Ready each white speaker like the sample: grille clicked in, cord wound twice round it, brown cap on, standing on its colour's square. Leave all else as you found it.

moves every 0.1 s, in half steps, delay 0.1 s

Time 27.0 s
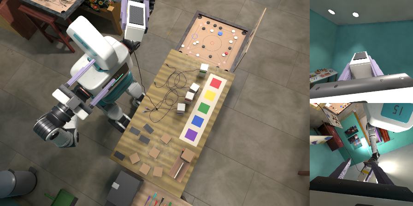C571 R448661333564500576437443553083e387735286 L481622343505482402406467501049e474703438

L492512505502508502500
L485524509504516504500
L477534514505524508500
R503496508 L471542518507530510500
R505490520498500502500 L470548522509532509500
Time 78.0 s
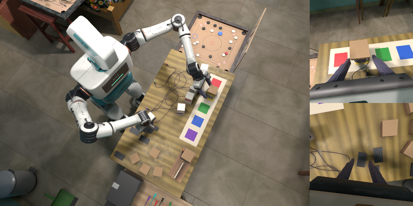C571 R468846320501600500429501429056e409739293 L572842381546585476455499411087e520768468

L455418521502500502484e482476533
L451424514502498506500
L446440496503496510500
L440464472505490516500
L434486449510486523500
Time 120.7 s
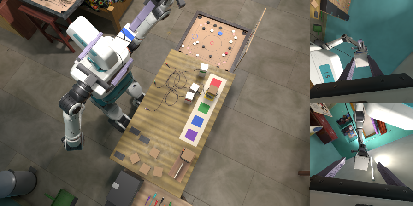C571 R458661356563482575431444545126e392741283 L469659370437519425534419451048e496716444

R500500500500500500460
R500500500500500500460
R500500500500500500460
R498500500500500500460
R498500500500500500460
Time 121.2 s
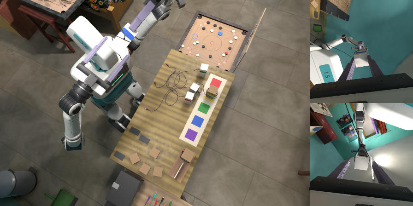C571 R458661356563482575431444545083e392741283 L469659370437518425534419451048e496716444

R500500500500500500460
R500500500500500500490
R500500500500500500490
R500500500500500500490
hold
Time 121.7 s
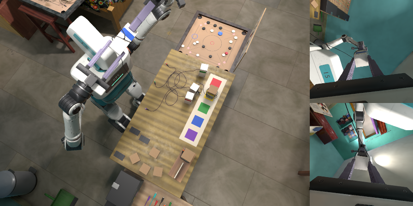C571 R458661356563482575431444545048e392741283 L469659370437518425534419451048e496716444

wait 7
R500502500
hold
hold
hold
L500498500498500502535
hold
hold
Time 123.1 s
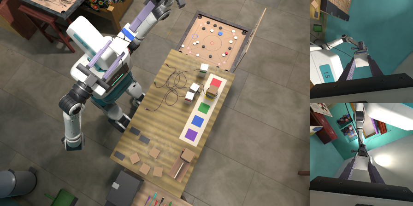C571 R458662356563482575431444545048e392741283 L469659370437518425534420451048e496716445

R500500502
L500500500500500500500
L500500500
R500494500500500500500 L500500500498500502540
R500490500494500504500 L500500500492500507540
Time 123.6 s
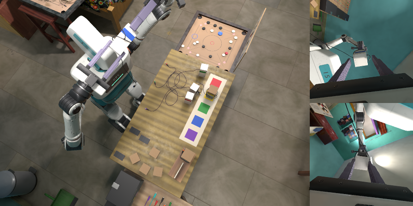C571 R458662356563483575431444545048e392741283 L469658370437518425534419452083e496716445

R500484500487500511500 L502498500487500511522
R502476502481500517500 L502496502479500518500e542544547
R500474502479500520500 L500496502475500520500
R500474502479500518500 L502498504477500520500
R500480500487502515500 L502498502481500511500
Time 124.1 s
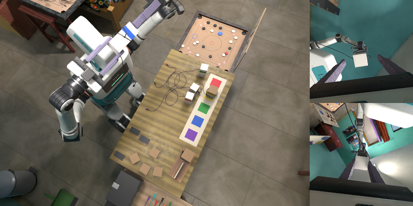C571 R458657356564505577439442554048e394723298 L470658370436496423546418466127e507728456

R500488498505504516500 L500498500481498493500
R500494496522506526500 L498498498474496474500
R500498496539508543500 L498500496458494451500
R500498500553510560500 L500500500445490434500
R500498500563510572500 L500500502436488424500
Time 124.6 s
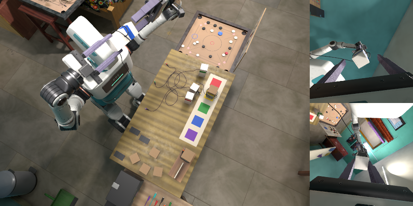C571 R458655356564512576457424548048e393719302 L469657370436488424531406488127e510732456

R498496500568512575500 L500500500432488421500
R500498498568512577500 L500500498432488419500
R500500500568512579500e482496497 L500500498432488417500
R500498500568512579500 L500500502430488417500
R498498500568514577500 L498500502432488421500e507508485
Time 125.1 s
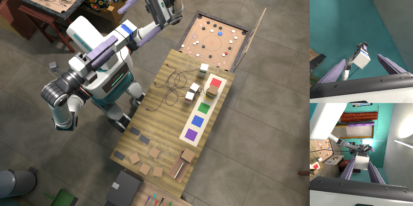C571 R458655356564512576528404492048e390718302 L470657370436489424457423547127e512734450

R500498500568514579500 L498500500436488424500
R500498500568512579500 L500500500445490436500
R500498500568512577500 L500500500463494457500
R502498500570514577500 L500500500480498475500
R500498500570514579500 L498500500491500489500
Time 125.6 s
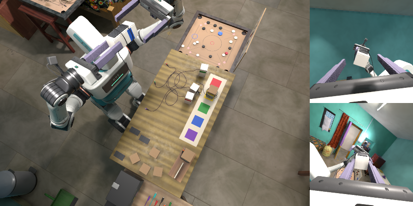C571 R458655356564512576576470442048e387716302 L470657370436488424424494564127e514736446

R498498500568512579500
R498498500568512579500e482494503
R500500500568512579500 L502500500
R500498500568512577500
R500498498568514577500
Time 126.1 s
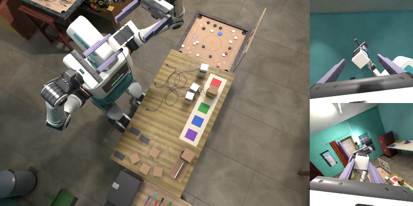C571 R458655356563512576554564445048e383715303 L470657370436489424424500564127e514736446

R500498500568514579500
R498498500568512579500
R500498500568512579500
R500498500568512579500e483494509
R500498500568512577500
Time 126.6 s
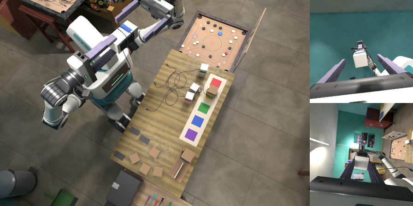C571 R458655356564512576482598499048e380713304 L470657370436489424424500564127e514736445

R498498500568514577500
R500500500568514579500
R500498500566512577500
R500498500561510570500
R500498500550508558500
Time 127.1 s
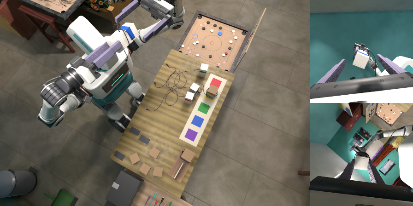C571 R458655356564512576428543554048e376712306 L470657370436489424424500564127e514736445

R500498500535506542500
R500498500522504522500
R500500500509502509500
hold
hold
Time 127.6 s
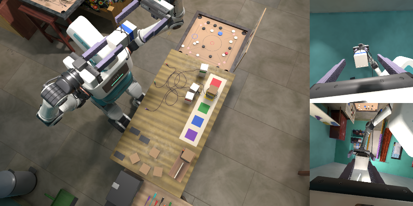C571 R458655356564512576423500564048e376711307 L470657370436489424424500564127e514736445

hold
hold
hold
hold
hold
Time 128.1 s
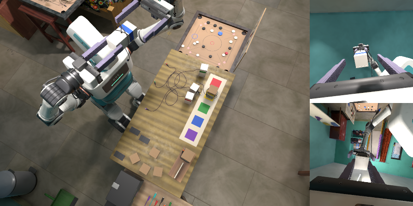C571 R458655356564512576423500564048e376711308 L470657370436489424424500564127e514736445

hold
hold
hold
L496500496498500502500
L491500489491500509500
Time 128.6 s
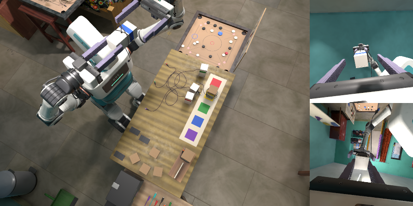C571 R458655356564513576423500564048e376711308 L470657370436488424424500564127e514737445

L485500481485500513500
L480500475479500518500
L476500474476500522500
L476500472474500522500
L476500472474500522500
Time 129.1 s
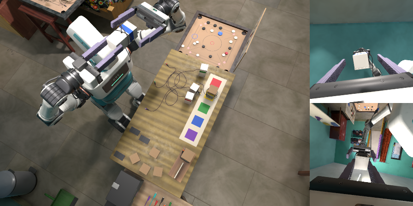C571 R458655356564513576423500564048e376711308 L465657364439469427423500564127e519745446

R500498500 L476500472474500522500
L478500476475500520500
L485500483481500515500
L491500489487500511500
L496500496
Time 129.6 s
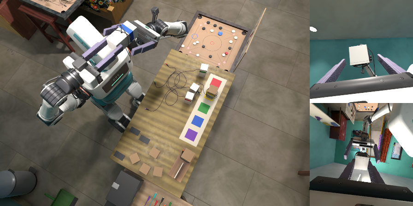C571 R458655356564513576423500564048e376711308 L459658357448441438423500564127e522753441

hold
L500500500
L500500500500500500460
L500500500500500500460
L500500500500500500460
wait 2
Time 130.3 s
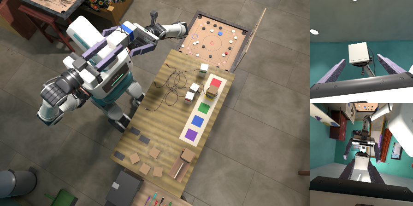C571 R458655356564513576423500564048e376711308 L459658357449439439423500564121e522753441

L500500500500500500460
L500500500500500500460
L500500500500500500460
L498500500500500500490
L498500500500500500490
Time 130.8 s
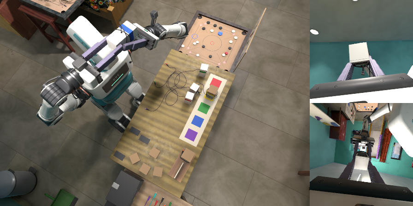C571 R458655356564513576423500564048e376711308 L459658357449439439423500564051e522753441

L498500500500500500490
L500500500500500500490
hold
hold
hold
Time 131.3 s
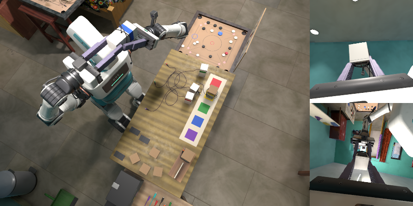C571 R458655356564512576423500564048e376711308 L459658357449439439423500564051e522753441

hold
hold
hold
R500500500502500500532
hold
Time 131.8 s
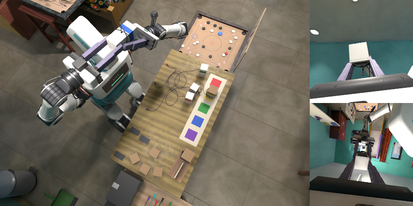C571 R458655356564512576423500564048e376711307 L459658357449439439423500564051e522753441

hold
hold
hold
hold
R498500498
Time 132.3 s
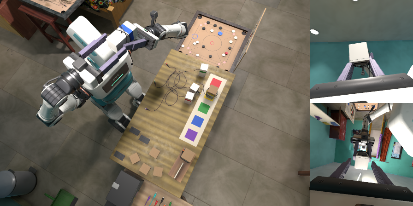C571 R458655356564512576423500564080e375711307 L459658357449439439423500564051e522754441

R489498489
R480502475498500498500 L500500500502500500500
R473514462494498498500 L502508500504500496500
R475534456488496499500 L504522500507498491500
R487564459480492497500e486518475 L512542497513498485500
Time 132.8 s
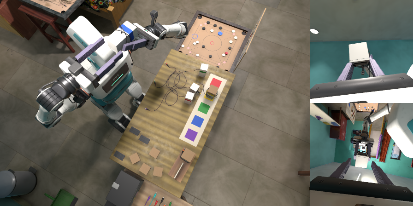C571 R454656351563513576423501564080e374712305 L459659357448441438423500564051e522754441

R500590466472488496500e490522471 L516556499518496479500
R510604469468486496500e496526468 L522568498522496476500
R514610473466486494500 L522572500524494474500e501510536
R514612475464484495500 L522576500524494474500e499504536
R512612473464486497500 L520576501524494472500
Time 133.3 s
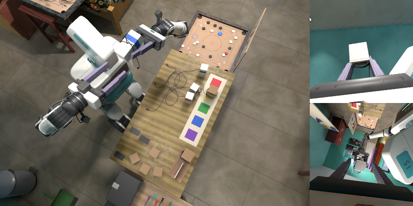C571 R455680341556530577417520552080e371719296 L464675356442464427421504561051e523759447

R514612471464486497500 L522576500524494472500
R514612471464486495500 L524576500524494474500
R516612471466486494500 L524576500526496474500
R514612471466486496500 L524576500526496474500
R514610469464486497500 L524576500524494472500
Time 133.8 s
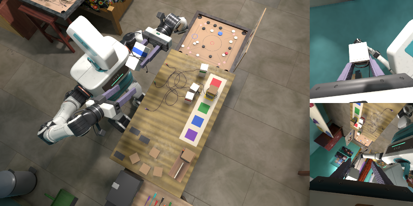C571 R459711334548552571413539530080e371727289 L470697357440497420420510559051e523759454

R514610469464486495500e495516488 L526576504524494472500
R516610469466486494500 L526576504524494474500
R516608469466486494500 L526574504524494474500
R516608467464486497500 L526576504524494472500
R514606467464488497500 L528576504524494472500e494486506
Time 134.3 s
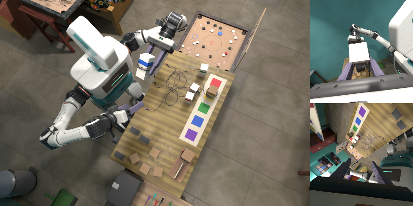C571 R463742325542571556413549503080e370733285 L477718358448531420420517558051e522757456

R513600465466488494500 L529574506524496472500
R511592461466486494500 L529574506524496474500
R509586455466486494500e496510494 L529574506524494474500
R507580453466486494500 L531574508524494472500
R507578455466486494500 L529572508524494472500
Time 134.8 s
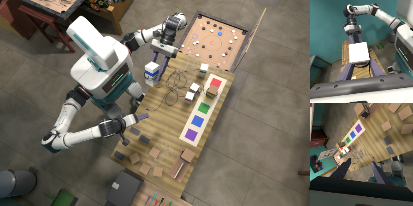C571 R467769315540585535417550475080e369737282 L486739359464560429423524559051e521754457

R507578453464486495500 L529570508524494474500
R507578453464486495500 L529564506522496476500
R509576453466488494500 L525554506519496481500
R509576453466488494500e496512494 L516538505513496485500
R509576453466486494500e496510494 L508522503507498491500
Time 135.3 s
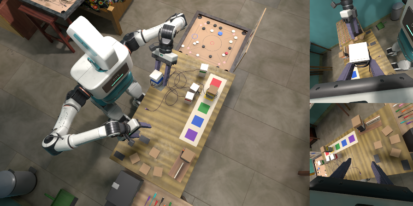C571 R469791302542590511425541449080e368742279 L493758361484580442426529561051e521753455

R507576453466486494500
R509576453466486494500
R509574453466486494500 L500498500500500500500
R509576455466486494500
R511580459466488494500
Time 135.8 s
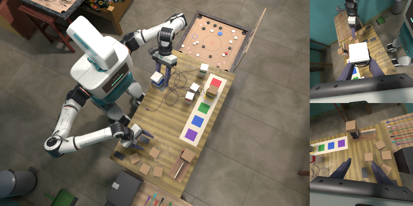C571 R471812289546588488435524428080e368747277 L494761362488583445427530561051e521752454

R515582465466488494500e525520492
R518582475468488494500e533524492
R517574483474488496500
R511554489482492497500e521540488
R508530493488496497500e511536491
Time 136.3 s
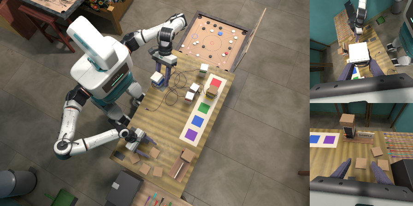C571 R475835281553579469445504416080e375754275 L494761362488583445427530561051e521752454

R504512496e502524494
Re500510498
hold
hold
hold
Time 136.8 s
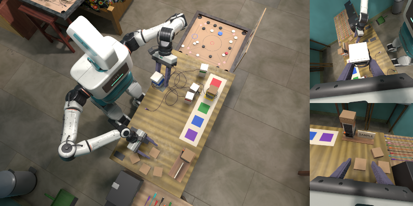C571 R476839280554577466447500415080e376759273 L494761362488583445427530561051e521752454

hold
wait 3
R504508498
R508518497
R512532495
R512540495
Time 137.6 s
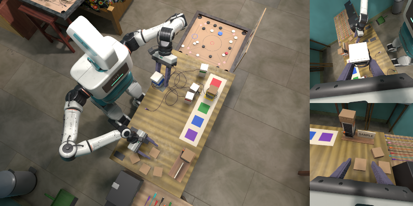C571 R477841279554577466447500415080e378761273 L494761362488583445427530561051e521752454

R510544495e520520499
R506540496500500500497e516518499
R504530498e510514499
R502520498
hold
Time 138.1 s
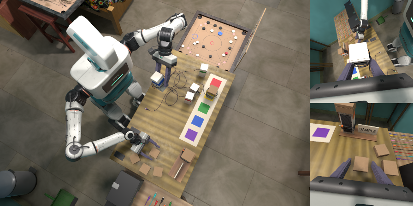C571 R480851278554577466447500415080e382766273 L494761362488583445427530561051e521752454

R500502500500500500497
hold
R500500500500500500497
hold
R500500500500500500497
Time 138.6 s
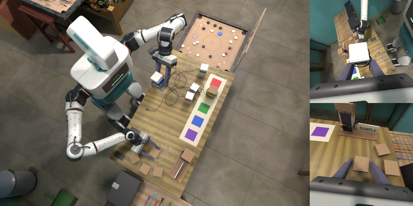C571 R480853278554577466447500415071e382767273 L494761362488583445427530561051e521752454

hold
R500500500500500500497
hold
R500500500500500500497
hold
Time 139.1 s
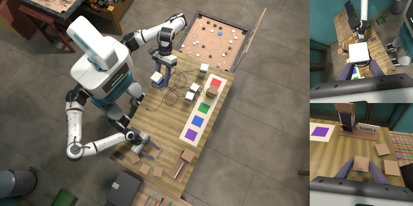C571 R480853278554577466447500415062e383767273 L494761362488583445427530561051e521752454

R500500500500500500497
hold
R500498500500500500497
hold
R500500500500500500497
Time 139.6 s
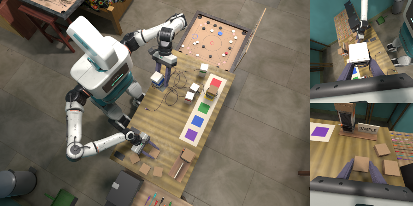C571 R480853278554577466447500415057e383766273 L494761362488583445427530561051e521752454

hold
R498498500
R500486500
R500470502
R494442504498496498500
R489418509498490498500e462456505
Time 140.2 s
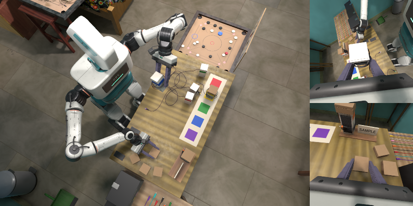C571 R480849278554577466447500415056e382765273 L494761361488583445427530561051e521752454

R481404515496480498500e444448508
R474400522494472498500e429452511
R468398526494468500500e417464512
R466398529492466501500e419474516
R470400532492466499500e425482517
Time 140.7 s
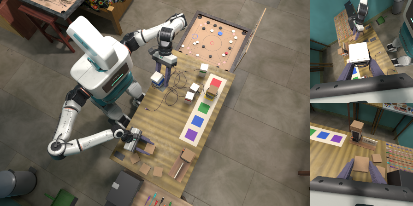C571 R474824283562574474465496406056e364753275 L494761362487583445427530561051e521752454

R475402540494466498500
R484404549494466498500
R494408557492468499500
R503412566492468499500
R507412572494468498500e509464513
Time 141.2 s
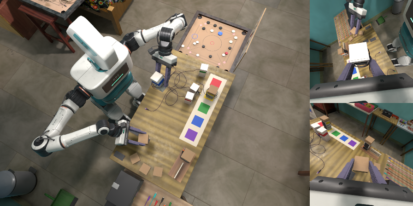C571 R468794297569572491499488401056e350748280 L494761361488583445427530561051e521752454

R509412572494468498500e513460513
R507412572494466498500e519464513
R507414572494466498500
R507412572494468498500
R507412572494468498500
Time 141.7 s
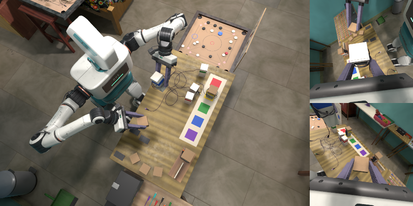C571 R470770317570571508530482406056e356738283 L494761361488583445427530561051e521752454

R507412572494468498500
R505414572494468498500e538462519
R505414572494468496500e540460523
R507416574494468496500e546462525
R513422573494470498500
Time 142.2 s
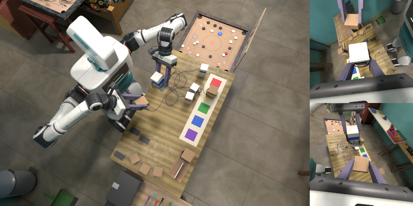C571 R471748335567571523554476419056e364729287 L494761362488583445427530561051e521752454

R525442574494472498500
R540462577496476498500
R552484576496482498500
R558500574498488498500
R548508559500492498500e546486531
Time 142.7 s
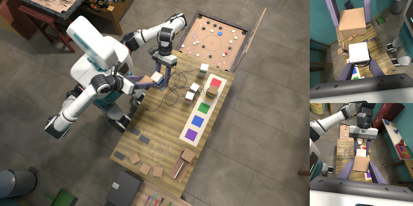C571 R479734356560572535571471436056e383720297 L494761361488583445427530561051e521752454

R535508540500496498500
R522506520500498498500
R511506509
R504502502
hold
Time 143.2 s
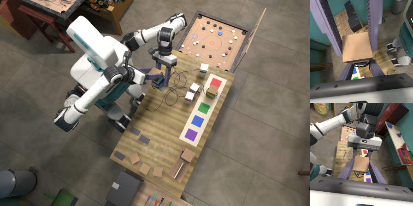C571 R488736366559572537574471440056e392718302 L494761362488583445427530561051e521752454

R500500500500500498500
hold
hold
hold
R500502500
R500506500
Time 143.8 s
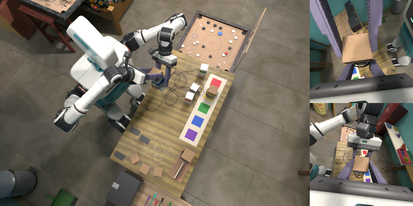C571 R488736366559571537574470440056e391718302 L494761362488583445427530561051e521752454

R502508500
R502508498
R502510498
R504512498
R504514498
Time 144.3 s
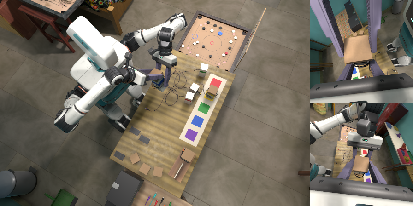C571 R489738365559571537574470440056e391719301 L494761362488583445427530561051e521752454

R504516498
R504518498
R504516498
R502510498
R502506498 L498496500
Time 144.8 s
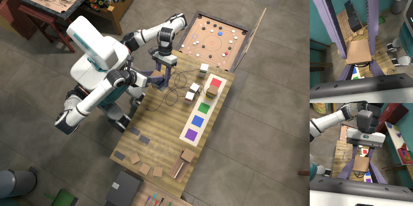C571 R490742365560571537574470439056e392720300 L495761362488583445427530561051e521752454

hold
hold
R500502500500500500525
R500500500
R500498500
